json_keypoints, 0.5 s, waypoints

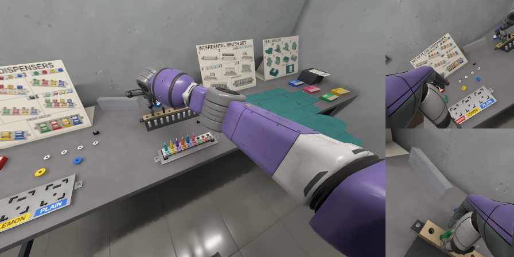R 754 -73 49, 0 0 -100, 100 0 0, 14, tips 15 27 124, 15 68 125, 6 43 74, -10 40 66. L 379 358 323, 0 0 -100, -100 0 0, 96, tips 15 12 123, 21 -106 124, 4 -106 125, -13 -107 122. Base. Head -25 45. Camera 185 -35 441, 64 -31 -70, -43 -90 0
{"right": {"points": [754.0, -73.3, 168.5, 737.2, -73.0, 48.5, 770.9, -73.0, 48.5], "thumb": [14.9, 26.6, 124.5], "index": [14.9, 67.6, 125.1], "middle": [6.2, 43.1, 73.7], "ring": [-9.7, 40.0, 65.8]}, "left": {"points": [379.0, 358.2, 442.5, 321.1, 358.2, 322.5, 437.1, 358.2, 322.5], "thumb": [15.1, 12.0, 123.1], "index": [21.1, -105.7, 124.2], "middle": [4.0, -106.2, 125.3], "ring": [-12.5, -106.9, 121.5]}, "base": [0.0, 0.0, 0.000], "head": [-0.445, 0.778]}

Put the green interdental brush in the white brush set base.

{"right": {"points": [753.1, -73.3, 162.5, 740.3, -72.9, 42.4, 767.8, -73.0, 42.7], "thumb": [14.9, 31.6, 124.5], "index": [14.9, 63.6, 125.1], "middle": [6.1, 43.4, 73.4], "ring": [-9.7, 40.2, 65.3]}, "left": {"points": [379.0, 358.3, 442.4, 321.0, 358.4, 322.4, 437.0, 358.4, 322.4]}, "base": [0.1, -0.3, -0.001], "head": [-0.443, 0.777]}
